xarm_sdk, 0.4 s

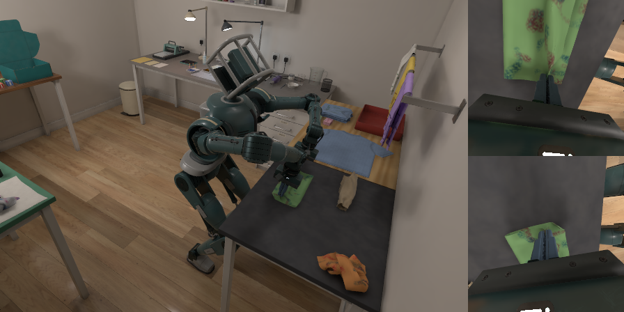R 353 -86 799, -14 -3 -99, -99 1 13, 2. L 351 143 800, -14 -9 -99, -99 1 14, 3. Base. Camera 579 -985 1592, -38 73 -57, 86 50 6
right.set_servo_cartesian([353.2, -85.9, 798.8, 172.2, -2.0, -90.1])
right.set_gripper_position(18)
left.set_servo_cartesian([351.3, 143.3, 799.9, 171.7, -5.1, -89.7])
left.set_gripper_position(20)
base.move(0.0, 0.0, 0.0)

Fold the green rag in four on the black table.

right.set_servo_cartesian([346.0, -85.7, 787.0, 176.5, -1.8, -90.4])
right.set_gripper_position(5)
left.set_servo_cartesian([344.6, 143.9, 788.9, 176.5, -5.1, -90.2])
left.set_gripper_position(34)
base.move(-0.1, -0.1, 0.0)
